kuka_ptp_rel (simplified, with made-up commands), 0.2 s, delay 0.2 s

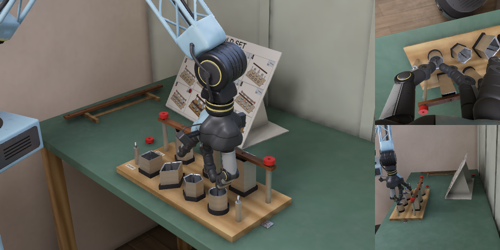R joints 49 34 -28 112 29 45 -153, 272 -554 107, 6 9 -99, 54 84 11, 7, tips 0 -16 176, 30 119 162, 0 14 178, -30 117 163. Torso joints 519. Base. Camera -624 -1020 719, 77 47 -43, 50 -87 -5

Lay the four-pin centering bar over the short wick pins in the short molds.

PTP_REL {A1 -0.05, A2 -0.14, A3 -0.04, A4 0.01, A5 -0.09, A6 0.08, A7 0.09}
GRIP(7.1)
SET_index({index_x 0.0, index_y 1.7, index_z -1.0})
